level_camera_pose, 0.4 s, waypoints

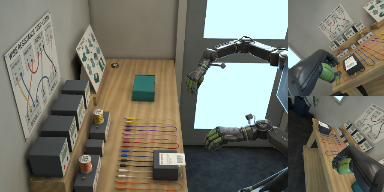R 278 888 1480, -15 98 -15, -68 -21 -71, 0, tips 15 42 124, 21 51 126, 4 49 125, -13 51 122, -27 53 109. L 283 870 1016, -57 82 1, 82 57 -3, 24, tips 15 -27 124, 21 -66 125, 4 -66 125, -13 -67 122, -28 -69 109. Base. Camera 1051, 0 53 85, 100 0 0
R570722620485598485432479429000t500500500i500500500m500500500r500500500l500500500 L571718504443582501582557497024t500500500i500500500m500500500r500500500l500500500 B500500500

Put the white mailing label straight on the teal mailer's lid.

R570722620486598485432479429000t501502499i499497499l500501500 L556741509413549502549587498024
